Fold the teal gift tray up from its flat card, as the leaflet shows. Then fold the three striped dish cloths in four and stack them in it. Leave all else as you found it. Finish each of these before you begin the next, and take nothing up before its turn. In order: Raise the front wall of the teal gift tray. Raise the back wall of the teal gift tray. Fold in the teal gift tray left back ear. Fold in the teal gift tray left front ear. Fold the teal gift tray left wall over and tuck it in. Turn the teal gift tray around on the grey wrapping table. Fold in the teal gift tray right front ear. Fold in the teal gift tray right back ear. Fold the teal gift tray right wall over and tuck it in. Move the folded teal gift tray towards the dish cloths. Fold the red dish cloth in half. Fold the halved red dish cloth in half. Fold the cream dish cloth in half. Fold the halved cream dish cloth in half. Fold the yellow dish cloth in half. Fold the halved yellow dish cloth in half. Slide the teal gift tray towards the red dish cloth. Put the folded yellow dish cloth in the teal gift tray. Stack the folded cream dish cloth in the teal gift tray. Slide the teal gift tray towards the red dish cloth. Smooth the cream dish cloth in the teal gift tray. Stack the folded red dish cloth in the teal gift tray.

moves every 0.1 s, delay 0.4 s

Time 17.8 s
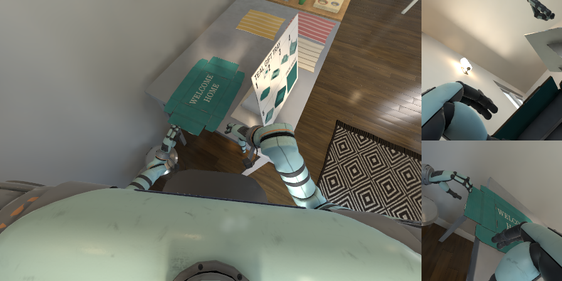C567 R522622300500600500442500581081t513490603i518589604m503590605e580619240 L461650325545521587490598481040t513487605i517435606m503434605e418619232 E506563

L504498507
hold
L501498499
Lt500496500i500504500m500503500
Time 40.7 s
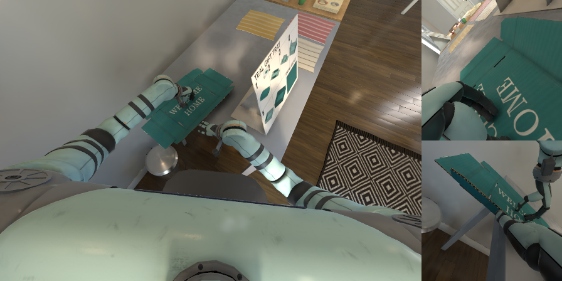C567 R500646316499600499436500577024t547587563i523620583m505626588e571619253 L472647365500600500446500416032t513483604i517438605m504439605e413600289 E506563

R490493511i500504494e495494515
R489495511i499503496m497507493e495493515 Lm499500501
R489497511i500503496m497508491e496493515 L500508499t502497500
R489499510i500501498m497509490e496493514 Li501502500
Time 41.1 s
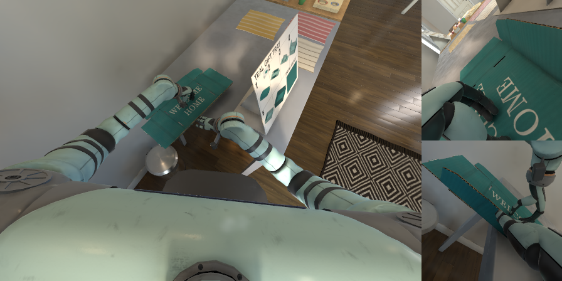C567 R498642320500600499436501577021t547587563i523618585m505624591e572616261 L471647365500600500446500416032t513483604i518438605m504439605e412600289 E506563

R490501509i500501500m498510488e497493513
R491502508i500500501m500509488e498493512
R492503507m501508489e498494511
Rm502507490 Li501502499
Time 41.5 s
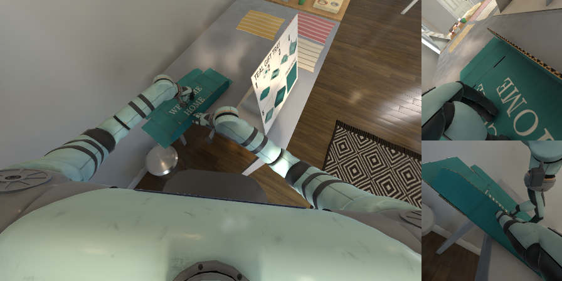C567 R494641324500600499436500577023t547587563i522621580m503624592e569613268 L472647366500600500446500416031t512482605i517438606m503439606e413600290 E506563

Rm502506492 Lm500500499
Rm502506491
Rm502504493 Lt502497499i500499500
Rm502503495
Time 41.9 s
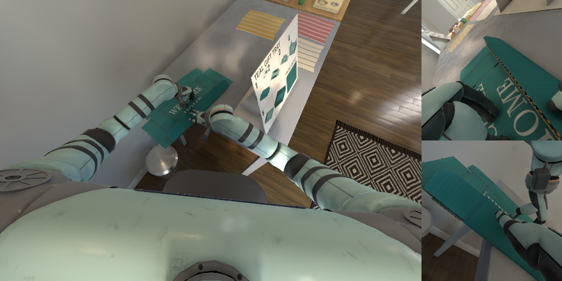C567 R491642327499600500437500577026t547587563i522621581m501630584e568610273 L472647365500600500446500416031t512483605i518439606m503439606e413600290 E506563

Rm503502496 Li499498500
Rm503502496 Lt503497500i499498501m500500501
Rm503501497
Rm503501497 Li499497501
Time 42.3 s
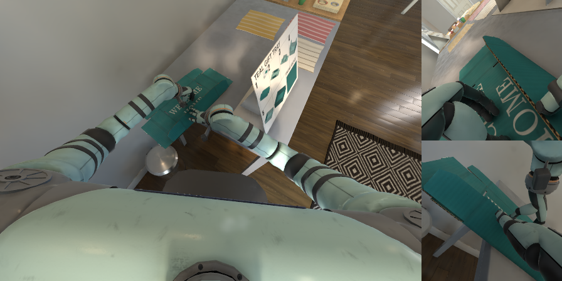C567 R491642327499600500437499577028t547587563i522621581m502633580e568610273 L472647365500600500446500416030t512482604i518441605m503439605e413600290 E506563

R504500496499499499500m503500497 Lm501499501
R509500492m503500497 Li499496501
R511500490499499499500m503498500
R511500490m503494506 Li499496501
R511502490 Li500495501
R511504491m503493510 Lm500498501
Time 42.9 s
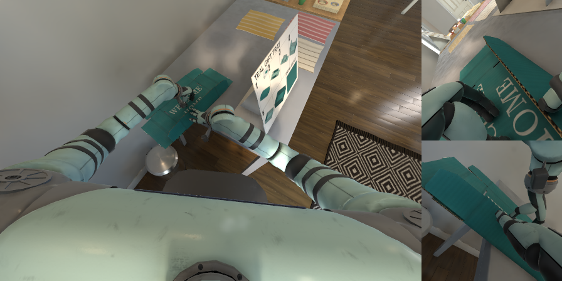C567 R492642326499600500437499577028t547587563i522621581m503635578e569610272 L472647365500600500446500416030t512483604i518441605m503440605e413600289 E506563

R510507492m503492511 Lt504497501
R508508493498499498500m503491513 Li500494501
Rm502487517 Li500494500
R502505499m503488517
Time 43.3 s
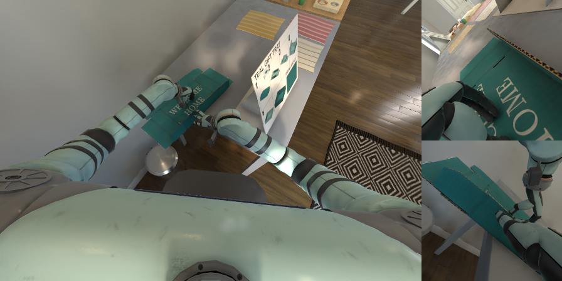C567 R497641322499600501436498577029t547587563i522621581m503636573e574612269 L472647365501600500446500416029t512482604i518441605m504439605e412600290 E506563

Rm503485519 Lm500499500
Rm503486519 Lt504499500
Rm503484520 Li500500501
Rm503484520 Li500501500
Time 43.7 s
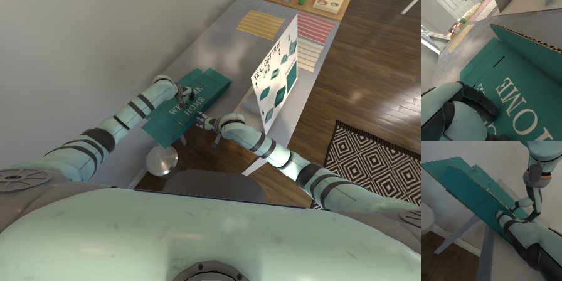C567 R499642321498600502436497577030t547587563i522621581m503637572e577612266 L471647366500600500446500416030t512481605i518437606m504439606e412600290 E506563

Rm503483521 Li500502500
R501501499m503482521 Li500502500
R501496499m503481521 Lt504499500i500503500
R501493499m503481520 Lm499500500
R500492499m503483517 Li500504500
R500491500m503485513
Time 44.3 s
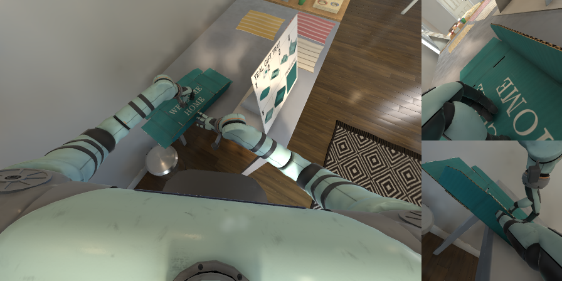C567 R499642321498600503436496577029t547587563i522621581m504636575e578612266 L471647366500600500446500416032t512482605i518436606m504439605e412600290 E506563

R500490499m504490508 Li500504500
R500489499m503495503 L500508498
R500488500m499508493 Lt504497499i500504499m501500500
R501492500m498512489 Li500505499
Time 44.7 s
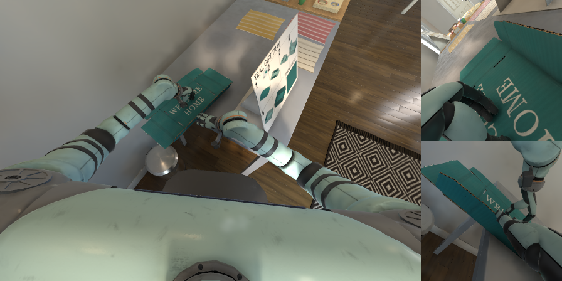C567 R500638320499600502436497577023t547587563i522621581m503624591e577612266 L472647365500600500446500416033t512483605i518437606m503439605e412600290 E506563

Rm497511490 Lt504496499
Rm498507494
Lt504495500
Rm500502498 Li499506499
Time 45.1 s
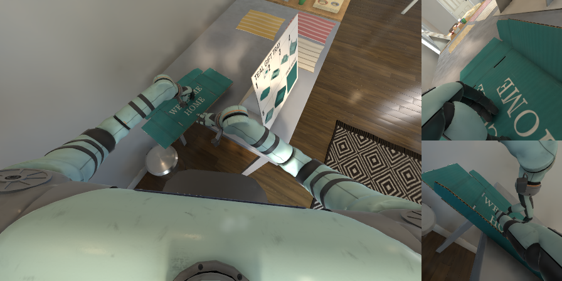C567 R500633319500600500436500577019t547587563i522621581m506616597e577611268 L472647365501600500446500416033t513484605i518437606m503439605e413600289 E506563

Lt504495500
hold
R500499500 Li500500501
Li501497501m499501501
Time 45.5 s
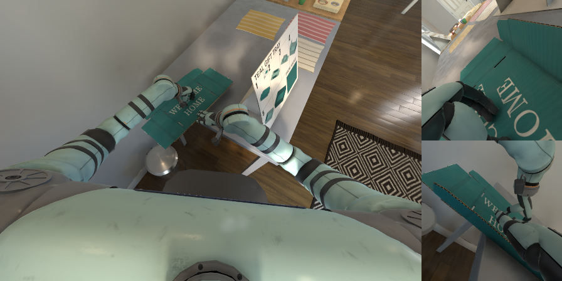C567 R500633319500600500436501577025t547587563i522621581m503628587e577611269 L472647365501600500446501416033t513484604i518437605m504439605e413600289 E506563

R500499501 Lt503495501i501496501
Lm499502501
Li500496500
Li500497500
Li500499500
R504501498500499500500 Li500501500
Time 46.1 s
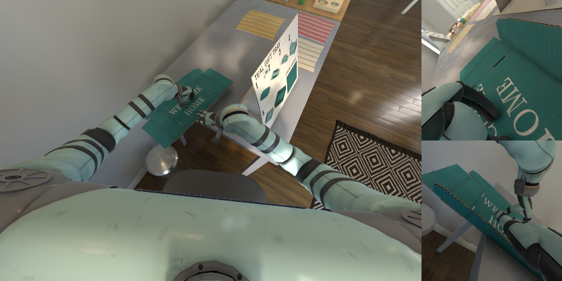C567 R500633320501600500436501577025t547587563i522621581m504629586e577611269 L472647365500600500446500416030t513483604i518442605m503438605e413600289 E506563

R511504494500498500500 Lt504496499i500501500m500502500
R515506491500497500500
R517506490501496500500
R512510492500496501500
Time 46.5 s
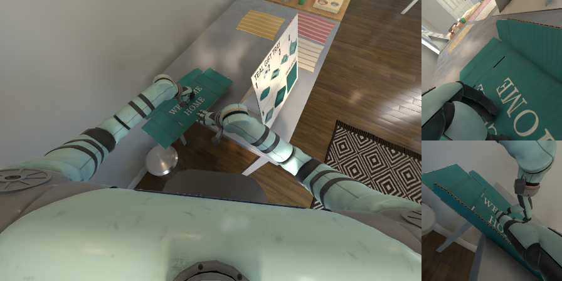C567 R500633320500600500436501577025t547587563i522621581m504629586e577611269 L472647365500600500446500416031t513482605i518438605m503439606e413600290 E506563

R505518498 Lm501501500
R500524501500500500500
R498525502
R495518504
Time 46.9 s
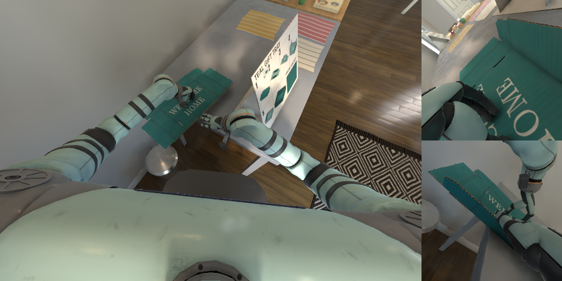C567 R506635316500600501432500574025t547587563i522621581m504629586e584611265 L472647365500600500446500416031t513483605i518439605m503439605e413600290 E506563

R492506507
R489498509 Lt503495499
R488496510 Li499501500
R488495510 Lm500501500
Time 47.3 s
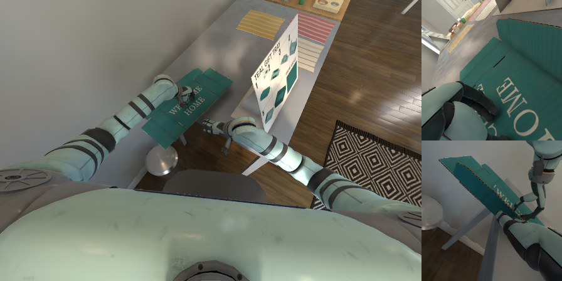C567 R507646316500600500431500573025t547587563i522621581m504629586e584612261 L472647365500600500446500416031t513483604i518439605m504439605e413600290 E506563

R489493509 Lt503495500
R490494509
R489496509
R489498510m500503497
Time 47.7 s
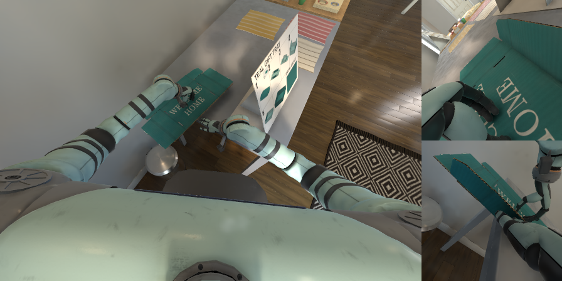C567 R502646320500600500431500573025t547587563i522621581m504629586e580612264 L472647365500600500446500416031t513483604i518439605m504439605e413600289 E506563

R489501510m500504496
R490502509 Li500502500m499500500
R490502508m500503496
R491503507m500504495
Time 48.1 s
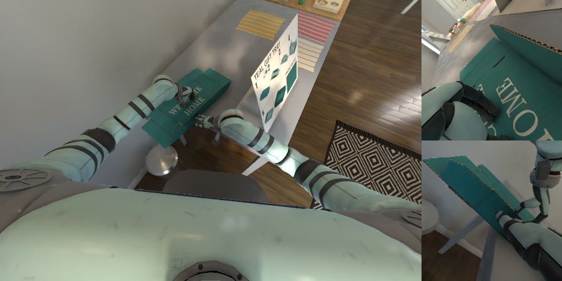C567 R497644324500600500431500573024t547587563i522621581m503626588e575611269 L472647365500600500446500416030t513482604i517438605m504440605e412600290 E506563

R491505507m501505494
R491507508m501506493 Li501502500m500499500
R492510508m501507492 Lt504497500
R493510507m501507491 Lm501499500
